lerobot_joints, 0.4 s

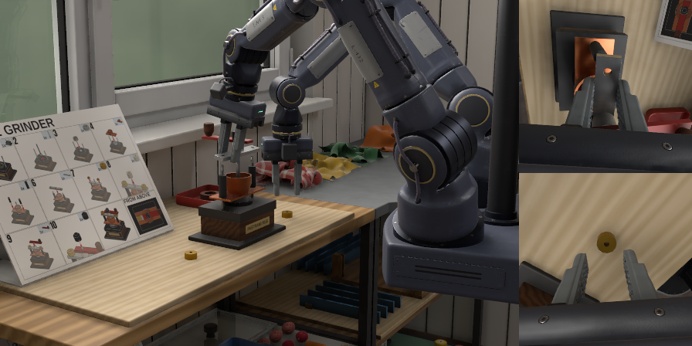R joints -5 40 10 103 -35 48 -82, 459 -127 76, 0 0 -100, -86 -51 0, 36. L joints -19 32 5 94 -30 54 -61, 506 78 192, 20 -3 -98, 97 -17 20, 21. Torso joints 506. Base. Camera -208 1578 520, 39 -90 -22, -92 -40 0
{"right_j1.pos": -4.8, "right_j2.pos": 39.8, "right_j3.pos": 9.7, "right_j4.pos": 102.7, "right_j5.pos": -35.3, "right_j6.pos": 48.3, "right_j7.pos": -81.8, "right_grip.pos": 33, "left_j1.pos": -18.7, "left_j2.pos": 31.9, "left_j3.pos": 4.9, "left_j4.pos": 93.9, "left_j5.pos": -30.0, "left_j6.pos": 54.4, "left_j7.pos": -61.4, "left_grip.pos": 19, "t1.pos": 506.4, "forward.pos": 0.0, "left.pos": 0.0, "turn_left.pos": 0.0}

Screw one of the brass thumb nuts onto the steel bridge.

{"right_j1.pos": -4.4, "right_j2.pos": 42.6, "right_j3.pos": 8.3, "right_j4.pos": 103.3, "right_j5.pos": -37.1, "right_j6.pos": 44.8, "right_j7.pos": -80.6, "right_grip.pos": 33, "left_j1.pos": -18.3, "left_j2.pos": 32.2, "left_j3.pos": 4.8, "left_j4.pos": 94.6, "left_j5.pos": -30.1, "left_j6.pos": 53.2, "left_j7.pos": -61.2, "left_grip.pos": 0, "t1.pos": 506.4, "forward.pos": 0.1, "left.pos": 0.2, "turn_left.pos": 0.0}
